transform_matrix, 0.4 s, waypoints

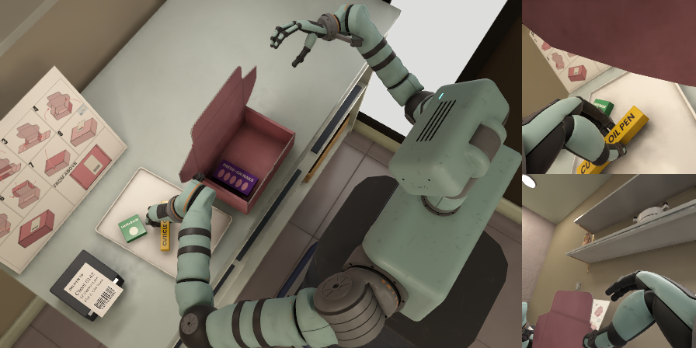R 476 -219 1088, 11 92 -38, 68 21 70, 60, tips 13 3 105, 18 76 106, 4 76 105. L 527 231 848, 0 0 -100, -80 -60 0, 17, tips 13 -23 104, 17 -52 105, 3 -52 106. Base. Camera 101 462 2162, 21 -33 -92, -82 -57 2
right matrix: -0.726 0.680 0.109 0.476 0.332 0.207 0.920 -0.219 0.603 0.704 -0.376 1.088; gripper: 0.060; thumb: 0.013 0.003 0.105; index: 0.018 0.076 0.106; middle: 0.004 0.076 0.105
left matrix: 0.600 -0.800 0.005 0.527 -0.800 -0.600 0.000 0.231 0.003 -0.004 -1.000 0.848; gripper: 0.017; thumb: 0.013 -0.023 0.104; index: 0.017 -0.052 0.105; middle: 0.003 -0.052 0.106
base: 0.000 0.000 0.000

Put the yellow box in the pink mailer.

right matrix: -0.726 0.679 0.109 0.476 0.332 0.207 0.920 -0.219 0.603 0.704 -0.376 1.088
left matrix: 0.529 -0.849 0.005 0.517 -0.849 -0.529 0.000 0.228 0.003 -0.004 -1.000 0.899; gripper: 0.002; thumb: 0.014 -0.035 0.101; index: 0.017 -0.044 0.102; middle: 0.003 -0.047 0.104
